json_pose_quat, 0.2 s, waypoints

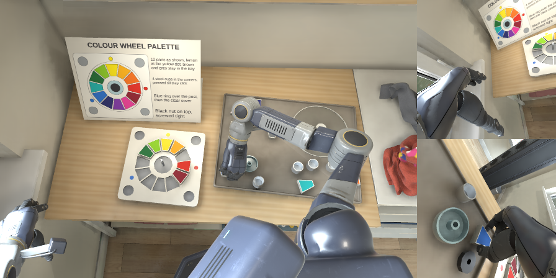R 396 -141 786, 8 33 -94, -98 22 0, 16, tips 15 25 124, 15 68 126, 7 44 68, -10 40 60, -21 40 54. L 316 353 1052, 0 0 -100, -100 0 0, 96, tips 15 12 123, 21 -106 124, 4 -106 125, -13 -107 122, -28 -104 102. Base. Camera 70 39 1847, 39 -13 -91, -33 -95 0
{"right": {"position": [0.396, -0.141, 0.786], "rotation": [0.136, -0.616, 0.769, 0.107], "gripper": 0.016, "thumb": [0.015, 0.025, 0.124], "index": [0.015, 0.068, 0.126], "middle": [0.007, 0.044, 0.068], "ring": [-0.010, 0.040, 0.060], "little": [-0.021, 0.040, 0.054]}, "left": {"position": [0.316, 0.353, 1.052], "rotation": [0.002, 0.707, -0.707, 0.000], "gripper": 0.096, "thumb": [0.015, 0.012, 0.123], "index": [0.021, -0.106, 0.124], "middle": [0.004, -0.106, 0.125], "ring": [-0.013, -0.107, 0.122], "little": [-0.028, -0.104, 0.102]}, "base": [0.000, 0.000, 0.000]}

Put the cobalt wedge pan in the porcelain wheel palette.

{"right": {"position": [0.396, -0.141, 0.816], "gripper": 0.001, "thumb": [0.016, 0.036, 0.122], "index": [0.017, 0.056, 0.122], "middle": [0.007, 0.044, 0.064], "ring": [-0.010, 0.041, 0.057], "little": [-0.021, 0.040, 0.052]}, "left": {"position": [0.316, 0.354, 1.051], "rotation": [0.001, 0.707, -0.707, 0.000]}, "base": [0.000, 0.001, 0.001]}
